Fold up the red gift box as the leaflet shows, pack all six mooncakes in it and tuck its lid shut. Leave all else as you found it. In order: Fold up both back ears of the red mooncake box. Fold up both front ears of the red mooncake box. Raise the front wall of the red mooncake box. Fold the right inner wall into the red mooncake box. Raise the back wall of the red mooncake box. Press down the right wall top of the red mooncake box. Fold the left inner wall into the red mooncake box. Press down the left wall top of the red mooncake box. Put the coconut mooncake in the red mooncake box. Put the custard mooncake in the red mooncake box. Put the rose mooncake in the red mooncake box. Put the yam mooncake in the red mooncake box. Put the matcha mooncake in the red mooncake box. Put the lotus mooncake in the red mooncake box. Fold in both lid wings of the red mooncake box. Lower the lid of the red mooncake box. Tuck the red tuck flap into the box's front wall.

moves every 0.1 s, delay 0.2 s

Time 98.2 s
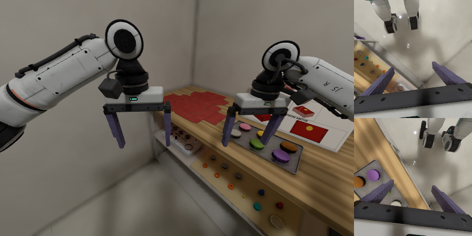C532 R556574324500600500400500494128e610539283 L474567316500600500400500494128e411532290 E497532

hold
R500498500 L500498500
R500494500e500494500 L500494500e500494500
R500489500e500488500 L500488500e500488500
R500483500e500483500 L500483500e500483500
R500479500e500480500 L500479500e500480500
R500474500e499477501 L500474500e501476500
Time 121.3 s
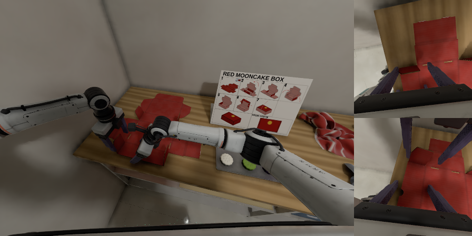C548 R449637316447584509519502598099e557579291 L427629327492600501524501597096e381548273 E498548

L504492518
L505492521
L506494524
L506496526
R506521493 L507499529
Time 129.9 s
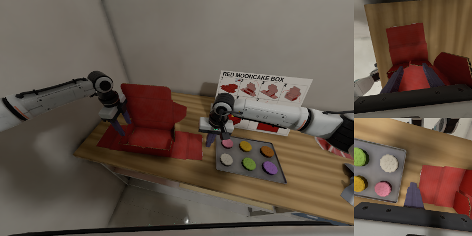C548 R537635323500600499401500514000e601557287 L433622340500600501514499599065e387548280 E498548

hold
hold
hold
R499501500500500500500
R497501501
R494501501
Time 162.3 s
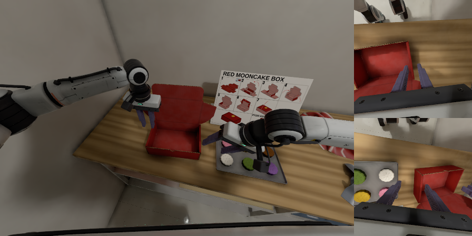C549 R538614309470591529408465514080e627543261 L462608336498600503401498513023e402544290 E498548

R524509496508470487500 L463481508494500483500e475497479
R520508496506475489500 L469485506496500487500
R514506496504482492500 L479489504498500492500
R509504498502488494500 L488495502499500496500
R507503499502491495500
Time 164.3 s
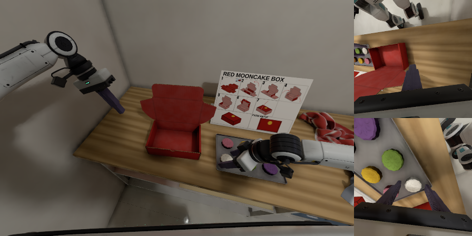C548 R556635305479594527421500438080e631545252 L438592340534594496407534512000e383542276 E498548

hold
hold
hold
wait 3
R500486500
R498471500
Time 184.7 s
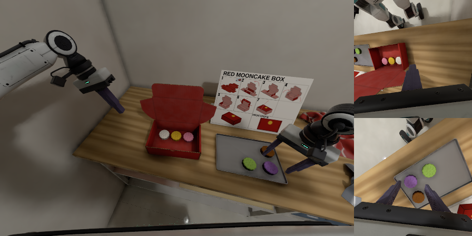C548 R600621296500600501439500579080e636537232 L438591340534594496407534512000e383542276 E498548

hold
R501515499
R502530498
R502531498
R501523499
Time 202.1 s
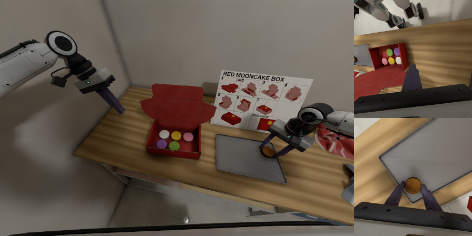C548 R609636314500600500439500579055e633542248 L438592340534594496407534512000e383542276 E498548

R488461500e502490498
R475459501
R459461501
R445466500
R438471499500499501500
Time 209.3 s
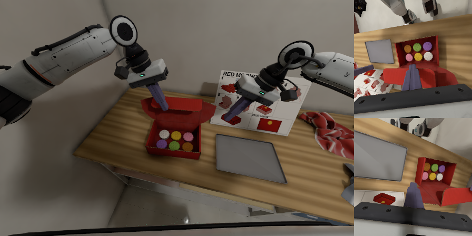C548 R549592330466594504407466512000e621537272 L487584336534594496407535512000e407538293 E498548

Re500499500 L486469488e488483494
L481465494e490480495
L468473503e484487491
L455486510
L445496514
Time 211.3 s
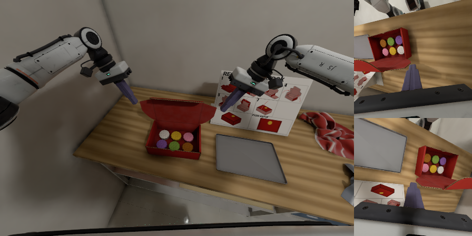C548 R549592344466594504407466512000e614537280 L449593356534594496407534512000e400540289 E498548

R487500500 L512500497
R493500497 L506500495
R495500492 L504500490
R492500487 L505500485
R489499483 L507500481
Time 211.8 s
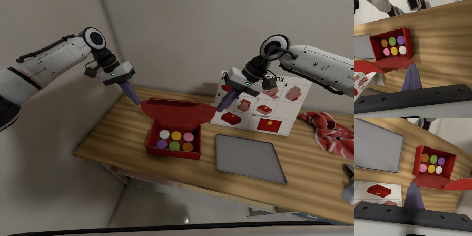C548 R544593343467594504407466512000e613537281 L453593354533594496407534511000e400541289 E498548

R485499481 L510500479
R479499482 L516499478
R475500484 L520500479
R472501490 L524501483
R470501496e487496513 L527502488
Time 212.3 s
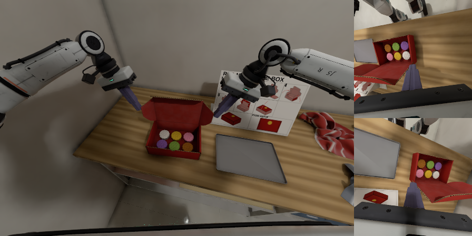C548 R539592335467594504406467512000e615537280 L456592345533594496406533512000e394542285 E498548

R469501501 L530502494
R475501505 L525501498e512498508
R499501509500503501500 L503500508500498500500e504495503
R523500513500505501500 L482499517500495500500
R529499520500507500500 L477499526500493499500
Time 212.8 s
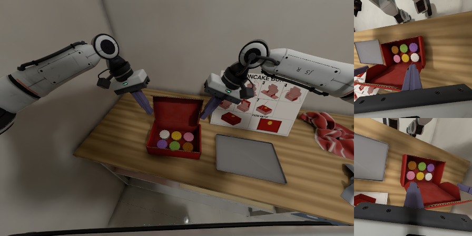C548 R524593333466594504407466512000e608536286 L469593340534594496407534511000e397543287 E498548

R521499525500508500500 L486499531500492499500
R505499524500506500500 L501500526500494500500
R492500519 L513499517
R487500511 L515499507
R488500505 L513500501
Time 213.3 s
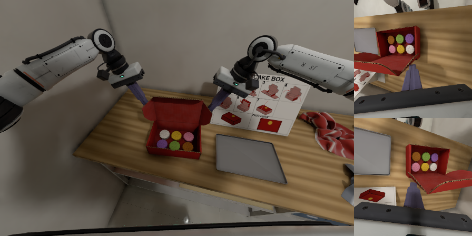C549 R533592344466594507409466523000e609536285 L464592353534594499406534501000e401541289 E498548

R488500502 L513500499
R488500500 L513500497
R490500493 L509501491
R491501485501500501500 L506502483
R491503478 L504503476
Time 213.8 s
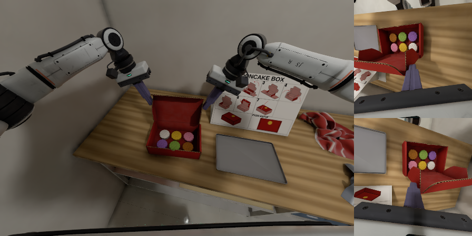C548 R529592346468594508409467523000e604536289 L468592354533594500406533500000e406541292 E498548

R490505475 L504506473
R490508473 L504509471e481506488
R490512472 L503512470e481506487
R490515472 L503516470e483509487
R490518473 L504519472e485509488
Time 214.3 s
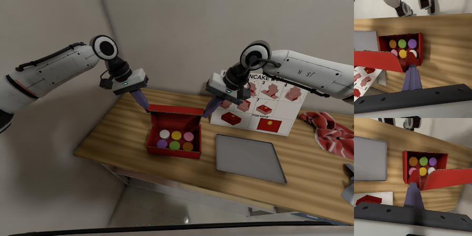C548 R527594335469594509408467523000e609537285 L467594342533595501405533500000e396543287 E498548

R490521475 L504521474e487512488
R491523478 L504523476e489512489
R491524481 L504524480
R492524484 L504525483
R492521489 L505522487
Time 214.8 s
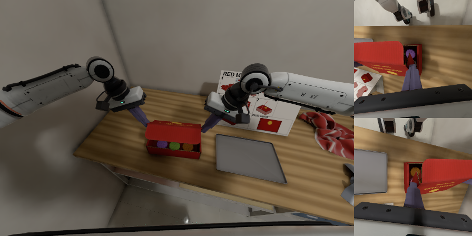C548 R526604322469594509409467524000e613540281 L466604330533595501405533500000e388547280 E498548

R493517492e499504500 L505518491
R494515494 L505515493
R496512495 L503513494
R505505495 L494505496
R516496495 L483496499
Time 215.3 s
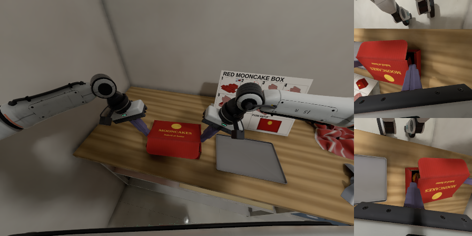C548 R525613318468594509409467523000e614544280 L465613325533594501406533500000e385551277 E498548

R522487495500498501500 L478487501
R522481496 L478481502500502500500
R519477497499497500500 L481477502500504500500
R516476499499496500500 L483476503500504500500
R510484499 L489484502
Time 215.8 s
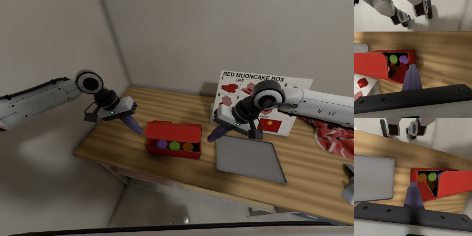C548 R534609316466594508409465521000e620542272 L456609325534594499406534503000e381550272 E498548

hold
R500500500
hold
R498498498501499499500 L502498503500501499500
R490483490503498494500 L510486516499502495500
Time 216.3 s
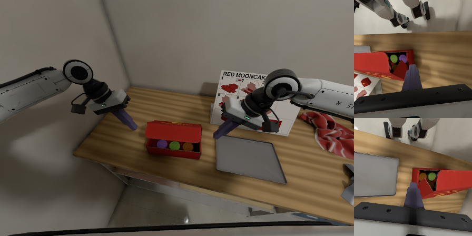C548 R537603315466594507408466519000e623540269 L453603326534594498406534505000e379547271 E498548

R481468482504497488500 L520474530499504492500
R474466481505498486500 L527474534499505491500
R469473484505498487500e459473540 L534482529499504491500e528497525
R461485490504499489500 L543496518500502492500e526502520
R454496495503500490500 L550509510500500493500e525508516
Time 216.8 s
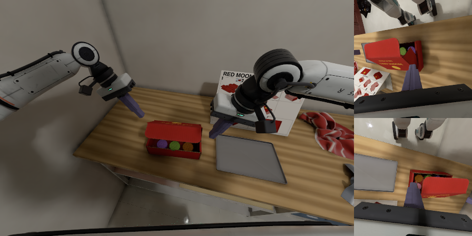C548 R528591308482598512403480513000e615533279 L462594338545589494411545510000e388546280 E498548

R450501498503500491500 L553516506500499494500
R451502499504500492500 L552517505500499495500
R459506499504500494500 L544515501500500496500
R470511499503500496500 L532514497500500496500
R483516499 L517513494
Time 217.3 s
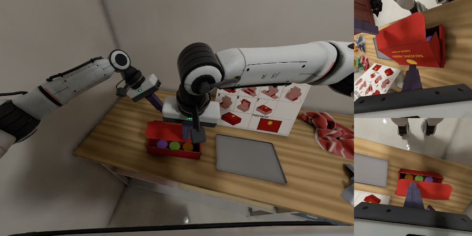C549 R503589306500598519401498513000e582523299 L489599342555583492417555510000e403550289 E498548

R494521498 L505512490
R500523499 L499510490
R501523499 L498509492
R501522502 L499507495
R501522505 L499505496
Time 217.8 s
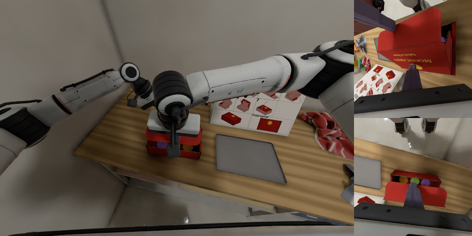C548 R497599306502598521401500513000e570527302 L495605339557582493419557510000e405555290 E498548

R501521509 L499504496
R502519512 L499505496
R502516513 L500506496
R501515512 L500507496
R500516506 L499510495
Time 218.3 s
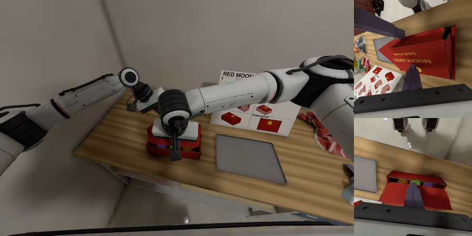C548 R498609309502598520401500512000e570533302 L495608337557582493419558510000e403557288 E498548

R500516500 L499513495
R500508493 L499512495
R501499487 L500510497
R504492484 L500508497
R508489483 L500508498
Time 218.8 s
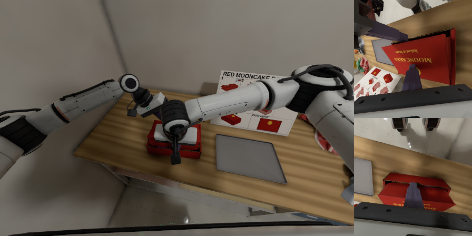C548 R498617308502598520401500513000e570537302 L494612334557582493419558510000e402559287 E498548

R517488483 L500509498e499499500
R525488484 L500510498e499501499
R528488485 L500510499e500503499
R528489485 L500510499
R524490489499500499500 L500509500
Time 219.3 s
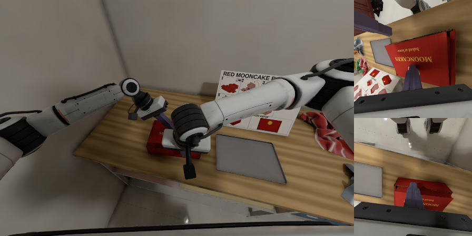C548 R507611300502598521401499512000e577534301 L494615333557582493419558510000e402560286 E498548

R520491493 L500508500
R517492495 L500508500
R516492495 L500507501
R516492496 L500507501
R515493497 L500507501
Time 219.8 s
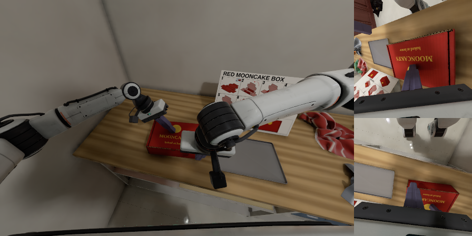C548 R518605295502598521401500512000e589531297 L494619333557582493419558510000e402561286 E498548

R510496498 L500507501
hold
hold
hold
hold
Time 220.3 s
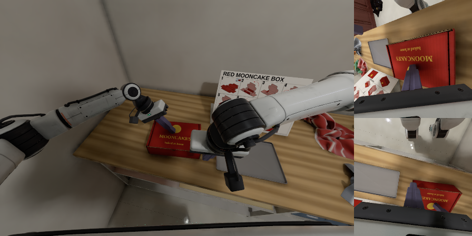C548 R524603293502598521401500512000e595529294 L494619333557581493419558510000e402562286 E498548

hold
R500501502
hold
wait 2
R511493501 L492489500
R522487502500500500519e526491484 L483472499500500501519
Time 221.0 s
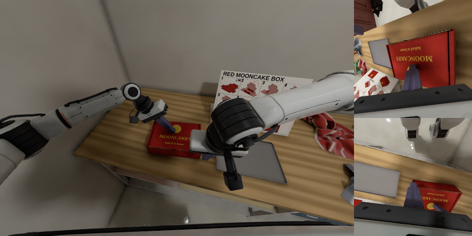C548 R523603294503598521401500512000e595529294 L494619333558581493419558510000e402562286 E498548

R525484501499500502500e535490476 L475463497501500504500
R523485501497500504539 L470465494501500507539
R522485502496500505500 L466468494501500508500
R521485503497499505540 L463469494501500509540
R521486502497499504524 L462470493501500509533
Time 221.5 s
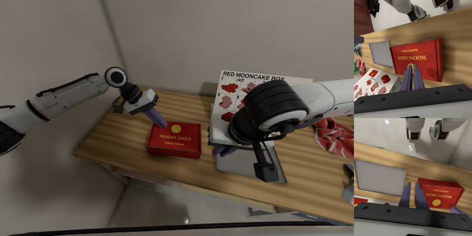C548 R533597294499598519401497512014e609526284 L484606332553585494416553511005e395554284 E498548

R520486502496500504526 L463470493500501509534
R520486503496500505500 L463471493500501509500e487477492
R520487503497500505500 L465473494500500508500e487477491
R513492501 L478483496500500505500e494488495
R504497500 L493494498
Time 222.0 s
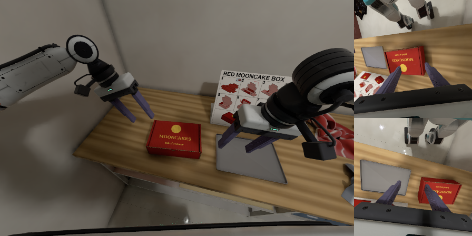C549 R546588296488599511402487512080e624527267 L462588327537593496408537512080e386542279 E498548

hold
hold
hold
hold
hold
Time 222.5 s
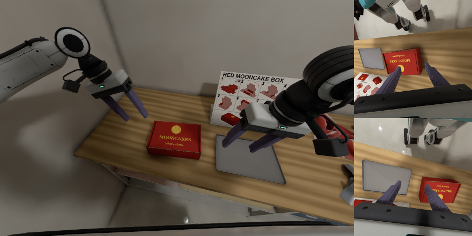C549 R548588296487599511402486512080e627528262 L458587327534594496407534512080e384541277 E498548

hold
hold
hold
hold
hold
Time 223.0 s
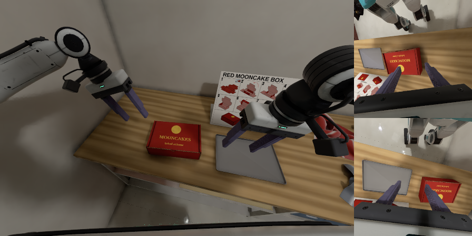C548 R548588296487599511402486512080e626528263 L458587327534594496407534512080e384541277 E498548

hold
hold
hold
hold
hold
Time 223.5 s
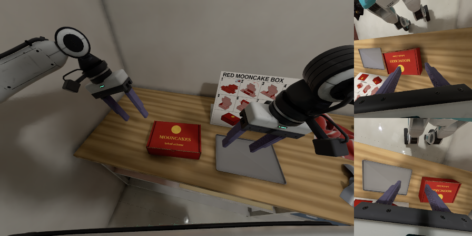C548 R548588296487599511402486512080e627528263 L458587327534594496407534512080e384541277 E498548

done
